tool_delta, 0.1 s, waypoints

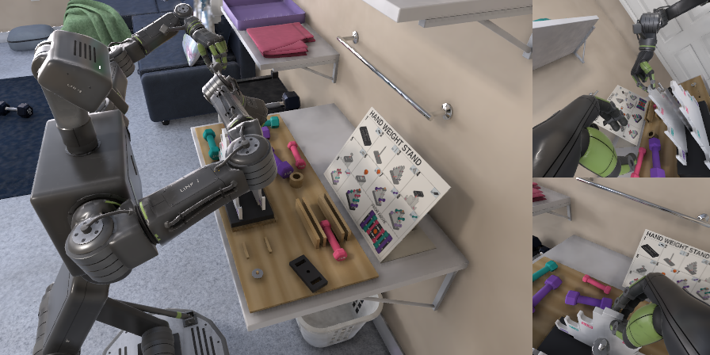R -51 658 1003, -12 93 35, 95 0 32, 5, tips 15 34 124, 24 55 125, 5 54 124, -11 43 56, -22 42 51. L -171 594 1247, 32 88 -34, -61 47 64, 42, tips 15 -18 124, 24 -75 125, 6 -75 125, -10 -40 66, -21 -39 60. Base. Camera 953, 0 66 75, 100 1 0

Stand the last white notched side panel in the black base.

R506500503499501501495t501514495i499494498m501494497r500500500l500500500 L500500500499500501501t500500500i500499499m500500500r500500500l500500499 B500500500
